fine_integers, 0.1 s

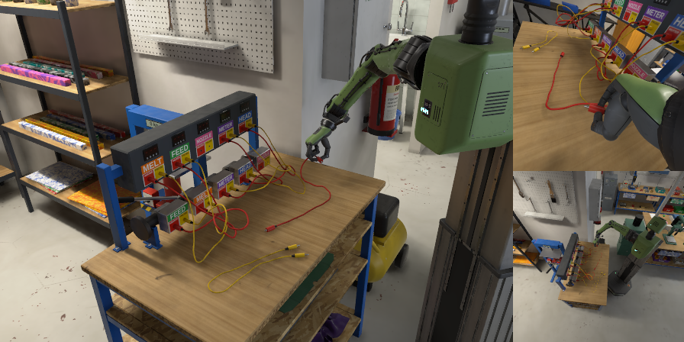R 172 -586 94, -2 30 -95, 100 2 -2, 2, tips 18 34 106, 18 57 108, 6 45 63, -10 43 56. Base. Camera 718 812 855, -18 -86 -47, -97 22 -3
17179,-58580,9407,-20292,-20680,-2921,249,1756,3388,10621,1841,5749,10768,615,4524,6258,-993,4274,5584,0,0,0

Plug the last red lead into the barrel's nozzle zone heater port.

17901,-59350,9267,-20750,-20385,-2687,0,1898,5387,9412,2339,3650,9271,616,4443,6301,-991,4277,5577,2,0,-3
